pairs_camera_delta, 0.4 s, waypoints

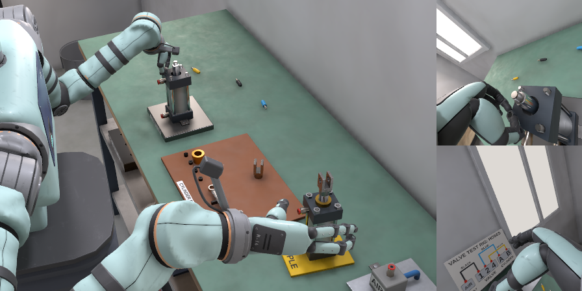R 128 95 799, 57 -16 81, 80 32 -50, 81, tips 13 -10 103, 18 89 104, 3 90 105. L -150 -211 1719, 2 78 62, -18 61 -77, 6, tips 17 -25 90, 15 -51 92, 6 -37 58. Base. Camera 1066, -3 -78 -62

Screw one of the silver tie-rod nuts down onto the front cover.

R: position x=+0 y=+1 z=+0 rotation rx=-0.1 ry=+0.1 rz=+0.0 | L: position x=+0 y=-1 z=+0 rotation rx=+0.0 ry=+0.6 rz=+0.0 grip=-6 thumb thumb_x=-2 thumb_y=-9 thumb_z=-2 index index_x=+1 index_y=+10 index_z=-3 middle middle_x=+0 middle_y=+0 middle_z=+1
